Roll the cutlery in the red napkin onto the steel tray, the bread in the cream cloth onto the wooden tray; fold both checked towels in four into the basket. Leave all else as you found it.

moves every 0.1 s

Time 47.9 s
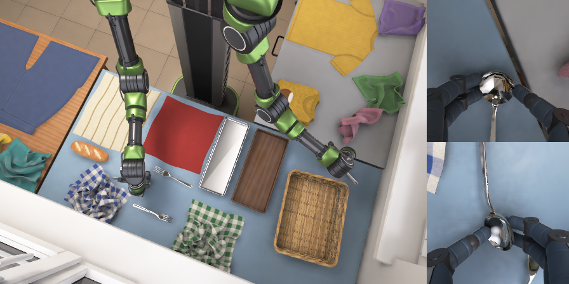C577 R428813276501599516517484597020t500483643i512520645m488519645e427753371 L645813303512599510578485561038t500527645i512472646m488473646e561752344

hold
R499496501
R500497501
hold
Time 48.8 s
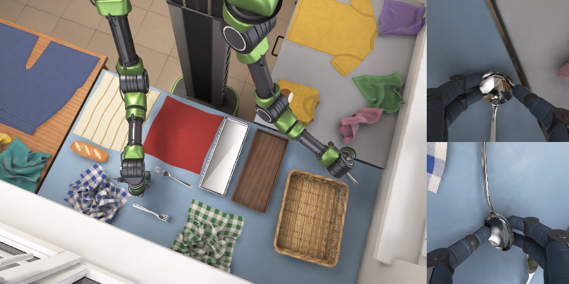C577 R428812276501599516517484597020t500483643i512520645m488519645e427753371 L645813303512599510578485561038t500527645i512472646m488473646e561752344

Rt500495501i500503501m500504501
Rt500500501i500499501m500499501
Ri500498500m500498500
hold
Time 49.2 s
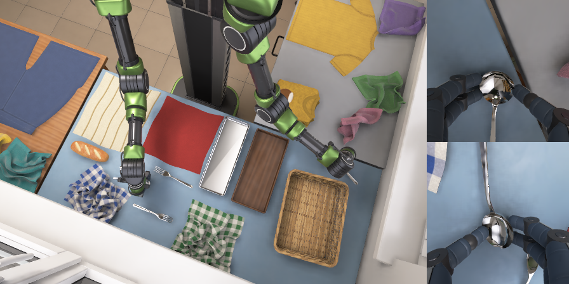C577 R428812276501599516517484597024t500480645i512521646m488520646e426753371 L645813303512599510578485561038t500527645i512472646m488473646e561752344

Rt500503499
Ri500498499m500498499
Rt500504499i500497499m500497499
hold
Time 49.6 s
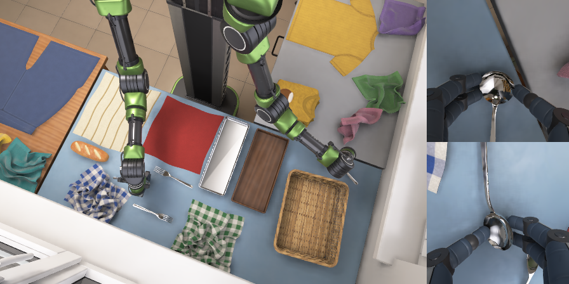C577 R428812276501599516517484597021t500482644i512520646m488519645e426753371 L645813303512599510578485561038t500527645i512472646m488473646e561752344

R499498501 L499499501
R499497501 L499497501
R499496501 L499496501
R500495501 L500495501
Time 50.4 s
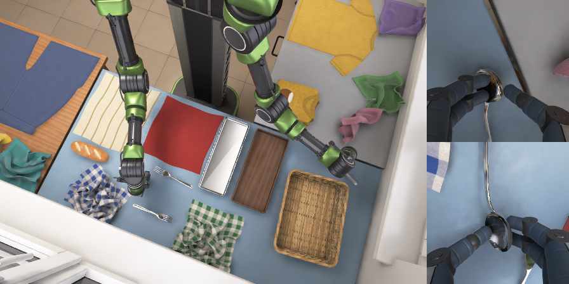C577 R428810276501599516517484597019t500483644i512519646m488518645e426753371 L645811303512599510578485561016t500515643i512482645m488482645e560752345

R499491501 L499491501t500496500i500504500
R499493501 Lt500502503i500501502m500500502
Lt500501503i500501502m500501502
Lt500500502i500502501m500502501
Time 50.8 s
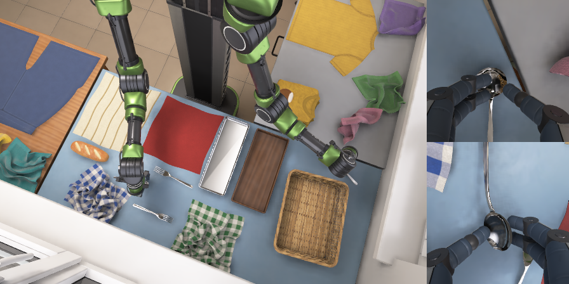C577 R428808276501599516517484597021t500481644i512520646m488519645e426753371 L645809303512599510578485561014t500515645i512484647m488484646e560752345

Lt500497500i500504500m500504500
Lt500495500i500505500m500505500
Li500505500m500504500
Lt500496500i500505500m500504500
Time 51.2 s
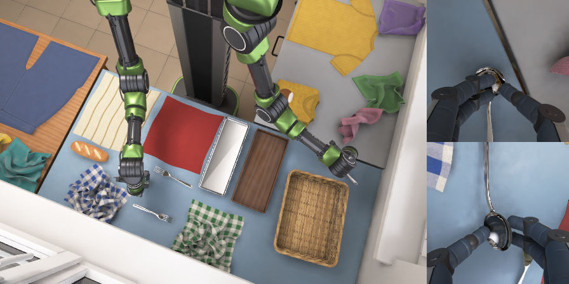C577 R428808276501599516517484597021t500481644i512520646m488519645e426753371 L645809303512599510578485561006t500511645i512488647m488488646e560752345

Lt500495500i500505500m500505500
Lt500495500i500505500
Li500505500m500505500
Lt500499499i500502499m500501499
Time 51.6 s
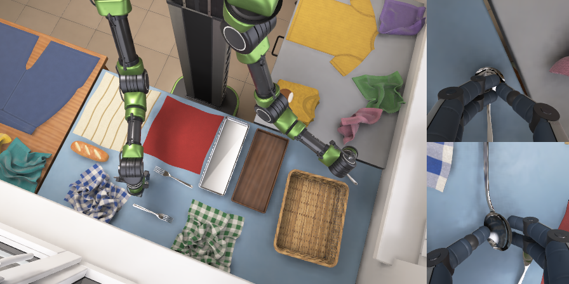C577 R428808276501599516517484597021t500481644i512520646m488519645e426753371 L645809303512599510578485561000t500506645i512494647m488494647e560752345

R499497501 Lt500495497i500504498m500504498
R499496501 Lt500491496i500507497m500507497
R500493501 Lt500491496
R500491501 Lt500496499i500503499m500503499
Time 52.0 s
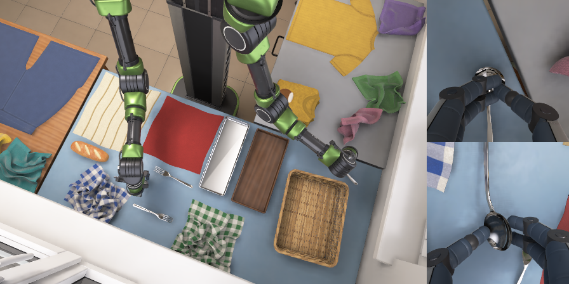C577 R428807276502599516517484597021t500481644i512520646m488519645e426753371 L645809303512599510578485561000t500503644i512496646m488496645e560752345

R500490502 Lt500499500i500501500m500501500
R501489503
R503490505t500501500i500499500m500499500 Lm500501500
R506491508500501500500t500502500i500498500
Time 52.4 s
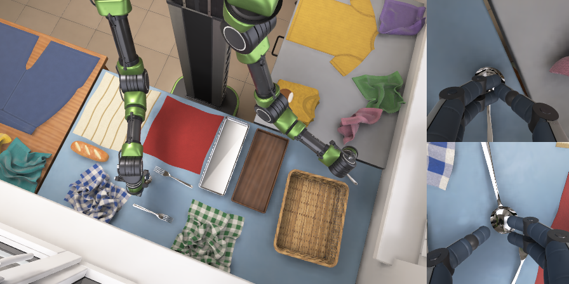C577 R429804276501599516517484597021t500482644i512520646m488519645e427753371 L645809303512599510578485561000t500504645i512495646m488495646e560752345

R509493512t500497502i500501501m500502502
R509496512500502500500t500501502i500497501m500498502
Rt500502501i500497501
R503499505t500505500i500496500m500495500
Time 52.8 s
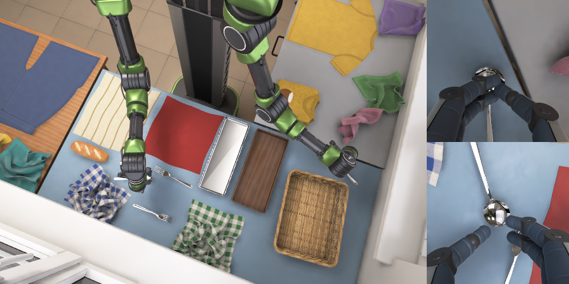C577 R431802279502599516519484597019t500482646i512518647m488519647e427754373 L645809303512599510578485561000t500504645i512495646m488495646e560752345

Rt500505500i500495500m500494500
Rt500505500i500495500m500494500
Rt500505500i500495500m500494500
Rt500505500i500495500m500494500
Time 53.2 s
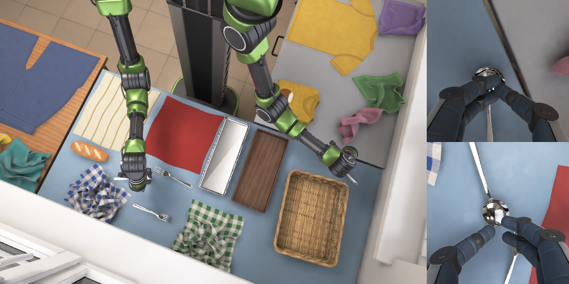C577 R432802279502599516519484597006t500489645i512512647m488512647e428754374 L645809303512599510578485561000t500504645i512495646m488495646e560752345

Rt500505500i500495500m500494500
Rt500499500i500498500m500499500
R499500502499499500500t500498500
R499502503498499500500t500497500i500502500m500503500
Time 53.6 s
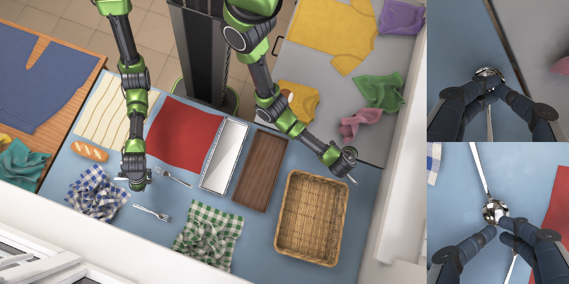C577 R432802279502599515519485597003t500489646i512509647m488509647e427754374 L645809303512599510578485561000t500504645i512495646m488495646e560752345

R498504505497498500500t500496500i500504500m500504500
R498505507495497500500t500497500i500503500
R498506508494497500500t500494500i500506500m500506500
R498507510494497500500t500497500i500503500m500503500
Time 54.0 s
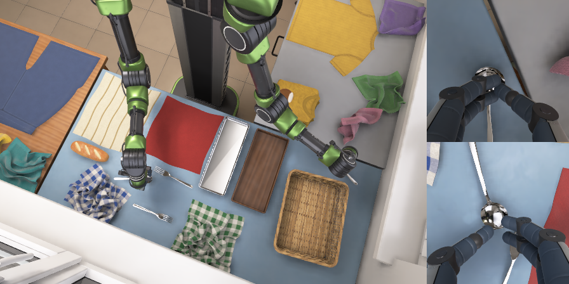C577 R431804281501599511516489598012t500485646i512514647m488514647e427756378 L645809303512599510578485561000t500504645i512495646m488495646e560752345

R498507509494497501500t500493500i500507500m500507500
R498507509494496501500t500498500i500503500m500503500
R498507509494496501500t500492500i500508500m500508500
R498507509494496500500t500498500i500503500m500503500
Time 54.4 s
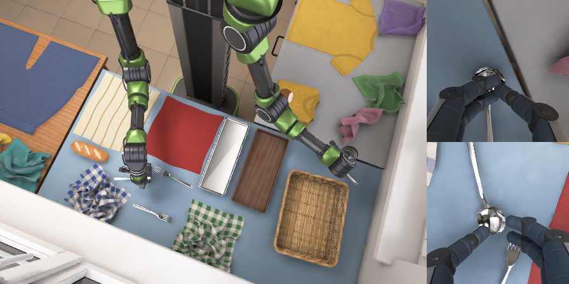C577 R431807283500600504512496599024t500479646i512520647m488520647e427758384 L645809303512599510578485561000t500504645i512495646m488495646e560752345

R498508508495497500500t500493500i500507500m500507500
R499509506496497500500i500504500
R499510505
R499510503
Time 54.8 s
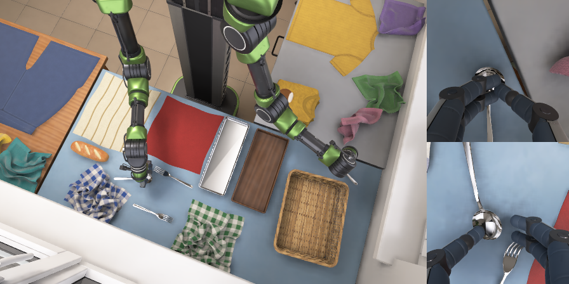C577 R430810285500600500509500600034t500474646i512524647m488525647e426759388 L645809303512599510578485561000t500504645i512495646m488495646e560752345

R499509502
R500507501
R500504501
R500502501
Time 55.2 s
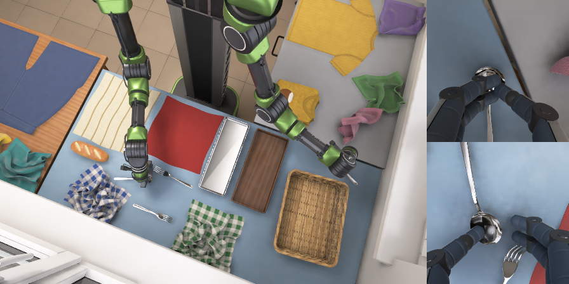C577 R430812285500600500509500600034t500474646i512525647m488525647e426760389 L645809303512599510578485561000t500504645i512495646m488495646e560752345

hold
hold
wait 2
R499501501
R499502501
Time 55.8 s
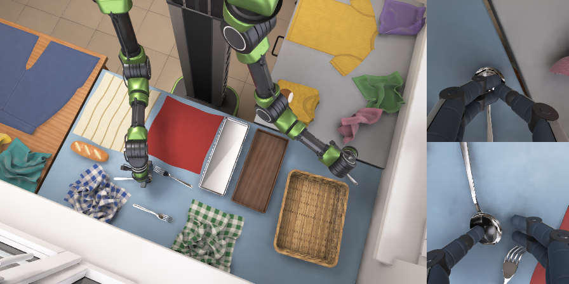C577 R430812285500600500509500600034t500474646i512525647m488525647e426760389 L645809303512599510578485561000t500504645i512495646m488495646e560752345

R499504501
R500504502
R500504502
R500504502
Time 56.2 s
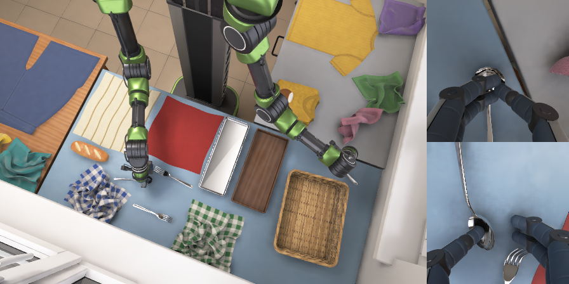C577 R430813285500600500509500600034t500474646i512525647m488525647e426760389 L645809303512599510578485561000t500504645i512495646m488495646e560752345

R500504501
R499499501
hold
hold
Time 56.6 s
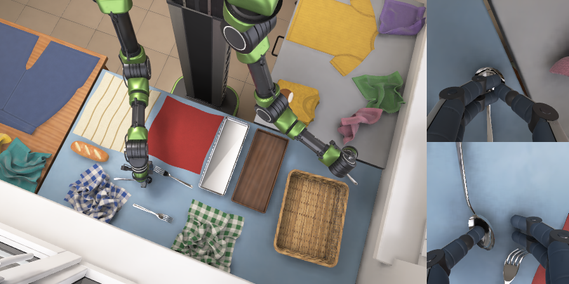C577 R430813285500600500509500600034t500474645i512525647m488525647e426760389 L645809303512599510578485561000t500504645i512495646m488495646e560752345

hold
hold
hold
hold
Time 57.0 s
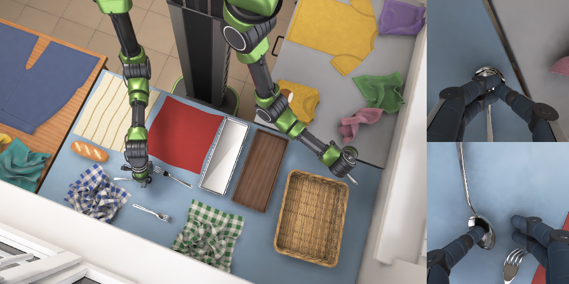C577 R430813285500600500509500600034t500474645i512525647m488525647e426760389 L645809303512599510578485561000t500504645i512495646m488495646e560752345

R500500501
hold
hold
hold
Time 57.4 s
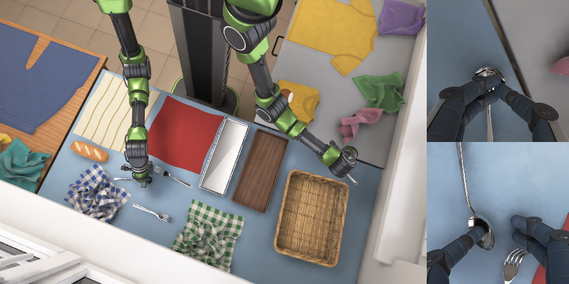C577 R430813285500600500509500600034t500474645i512525647m488525647e426760389 L645809303512599510578485561000t500504645i512495646m488495646e560752345

Rt500501500i500498500m500498500
R500500500t500505499i500496499m500495499
R499500499t500509498i500493498m500492498
R499500498t500509498i500493498m500492498
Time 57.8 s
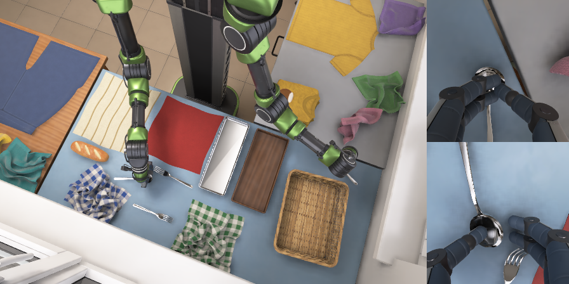C577 R430813285500600500509500600027t500478645i512521646m488521646e426760389 L645809303512599510578485561000t500504645i512495646m488495646e560752345

R499499497t500510497i500491498m500491498
R499499497t500506498i500494499m500494499
R499499497t500507498i500494499m500494499
R499499498t500503500
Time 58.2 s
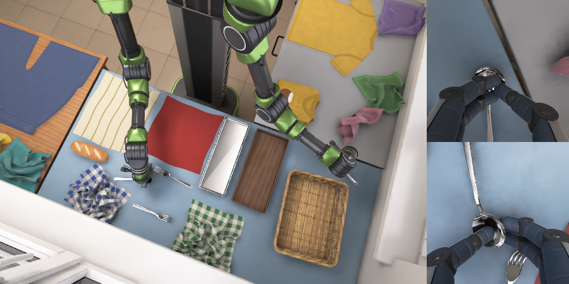C577 R430813284500600500509500600008t500488642i512513644m488513645e426759388 L645809303512599510578485561000t500504645i512495646m488495646e560752345

R499498499t500505499i500495499m500495499
R500498500
R500497500t500505499i500495499m500495499
R500497501t500505499i500495499m500495499
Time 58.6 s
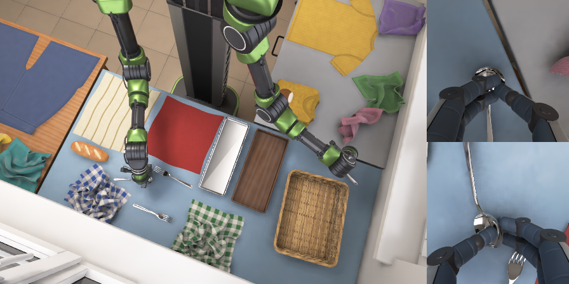C577 R430813283500600500509500600002t500491642i512510644m488509644e426759387 L645809303512599510578485561000t500504645i512495646m488495646e560752345

R499497501
R499497501
R499497501t500505499i500496499m500496499
R500497501i500496499
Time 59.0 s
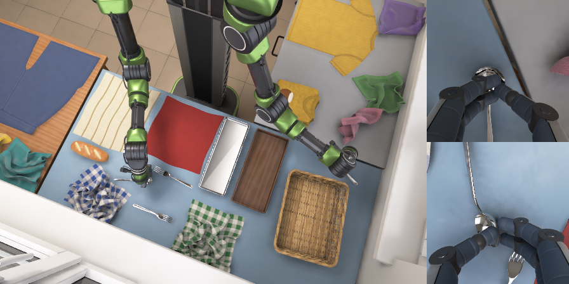C577 R430812283500600500509500600000t500492642i512508644m488508644e426759387 L645809303512599510578485561000t500504645i512495646m488495646e560752345

Ri500496499m500495498
R500498501t500505498i500495499
Rm500494498
hold
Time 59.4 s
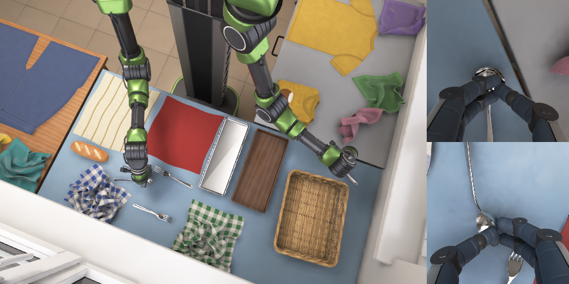C577 R430811283500600500509500600000t500493642i512507644m488507644e426759387 L645809303512599510578485561000t500504645i512495646m488495646e560752345

Rt500506498
hold
R499498501i500495498
Rm500494498
Ri500494498
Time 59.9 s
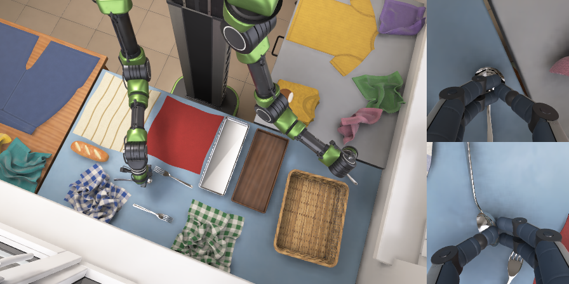C577 R430811283500600500509500600000t500493643i512507644m488507645e426759387 L645809303512599510578485561000t500504645i512495646m488495646e560752345

Rt500506497
hold
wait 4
R500497501
R500495501
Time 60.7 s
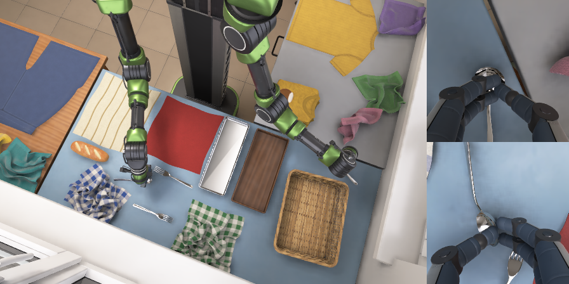C577 R430811283500600500509500600000t500493643i512507645m488507645e426759387 L645809303512599510578485561000t500504645i512495646m488495646e560752345

R500492501
R500489501
R499488501
R499487501
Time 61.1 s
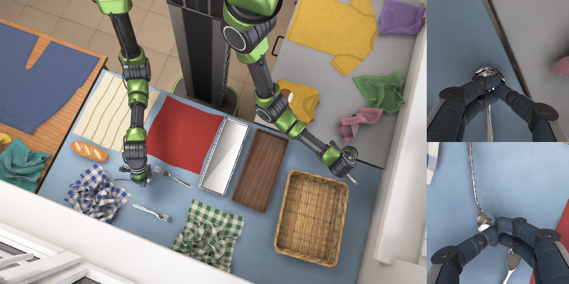C577 R430808283500600500509500600000t500493643i512507645m488507645e426759387 L645809303512599510578485561000t500504645i512495646m488495646e560752345

R499486501
R500486501
R500486501
R500487501
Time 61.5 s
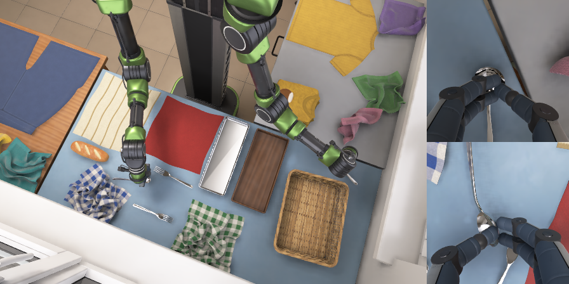C577 R430804283500600500509500600000t500493643i512507645m488507645e426759386 L645809303512599510578485561000t500504645i512495646m488495646e560752345

R499488501
R499491501
R499494501
hold
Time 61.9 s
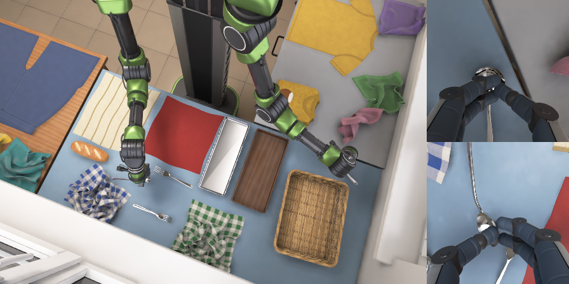C577 R430801283500600500509500600000t500493643i512507645m488507645e426759386 L645809303512599510578485561000t500504645i512495646m488495646e560752345

hold
hold
R501499502499501500500
R503499504
R507499507498502500500
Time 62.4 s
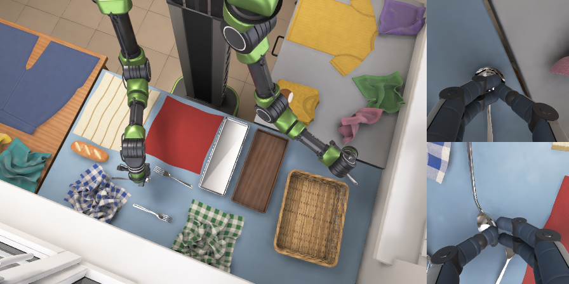C577 R431801283500600500510500599000t500493643i512507645m488507645e426759386 L645809303512599510578485561000t500504645i512495646m488495646e560752345

R511499511497503501500
R517500515495504501500
R522500519493506502500
R528500523492507502500
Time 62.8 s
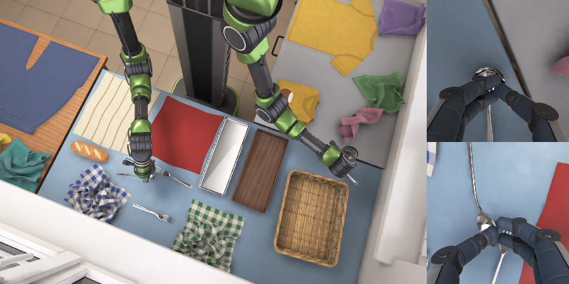C577 R436801287498600494515506599000t500493643i512507645m488507645e427760392 L645809303512599510578485561000t500504645i512495646m488495646e560752345

R530500525492508503500
R531500526492508503500
R532501527492508503500
R532501527491508503500
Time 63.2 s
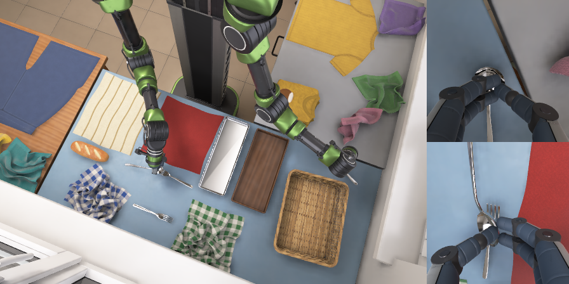C577 R446802295494599486523515596000t500493643i512507645m488506645e428762401 L645809303512599510578485561000t500504645i512495646m488495646e560752345

R532500526491508502500
R532500527491508502500
R532500526491508502500
R532501526491508503500
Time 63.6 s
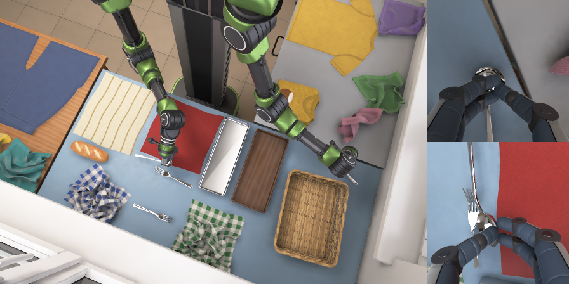C577 R455802302490597478530524592000t500493643i512507645m488506645e427763407 L645809303512599510578485561000t500504645i512495646m488495646e560752345

R532501527492508503500
R532501527492508503500
R532500526491508503500
R532500526491508503500
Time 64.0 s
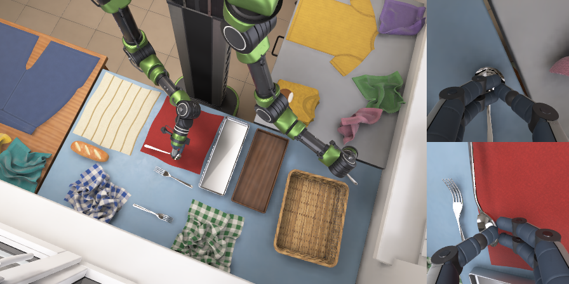C577 R466802311484594469537535586000t500493643i512507645m488506645e427763410 L645809303512599510578485561000t500504645i512495646m488495646e560752345

R532500526491508502500t500507497i500493497m500495498
R531501526492508502500
R530502524492507502500
R526504521494506502500
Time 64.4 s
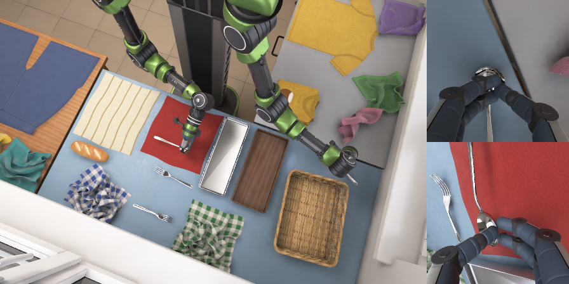C577 R476803318479590462543543579000t500493643i512507645m488506645e429763409 L645809303512599510578485561000t500504645i512495646m488495646e560752345

R521506517495505502500
R514508512497504501500
R508510508
R504512505499501500500
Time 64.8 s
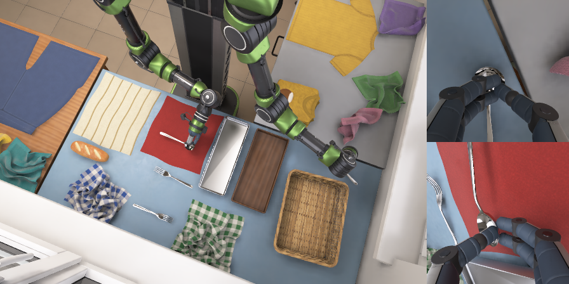C577 R480805321476588460546547576000t500493643i512507645m488506645e432762408 L645809303512599510578485561000t500504645i512495646m488495646e560752345

R501512503
R500511502
R500509502
R500506501
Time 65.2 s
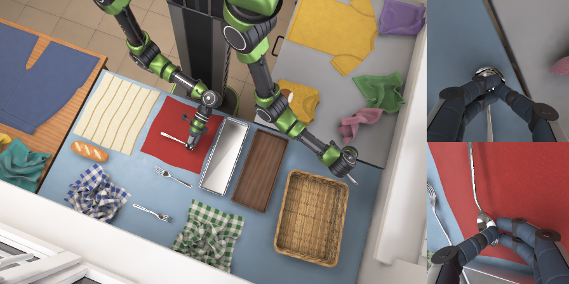C577 R481809322476588460546547575000t500493643i512507645m488506645e432762408 L645809303512599510578485561000t500504645i512495646m488495646e560752345

R500504501
hold
hold
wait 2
R499501501
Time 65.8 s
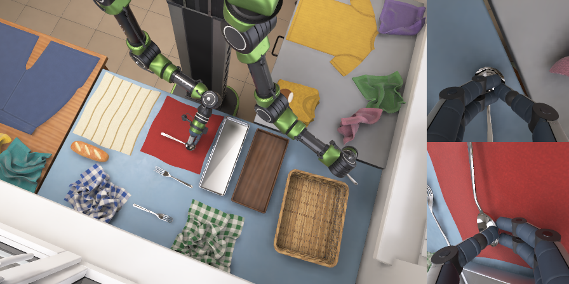C577 R481810322476588460546547576000t500493643i512507645m488506645e432762408 L645809303512599510578485561000t500504645i512495646m488495646e560752345

R499502501
R499504501
R500504501
R500504501
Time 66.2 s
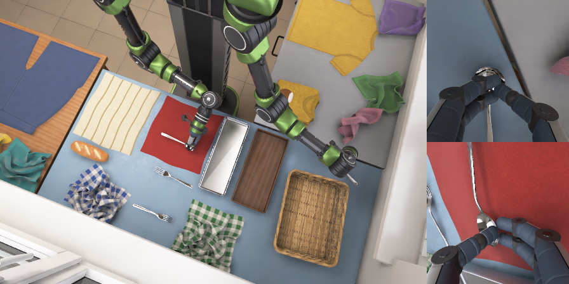C577 R481811322476588460546547576000t500493643i512507645m488506645e432762408 L645809303512599510578485561000t500504645i512495646m488495646e560752345

R500503501
R500503501t500505498i500494498m500496499
Rt500502499i500498499m500499499
Rt500499500i500501500m500501500
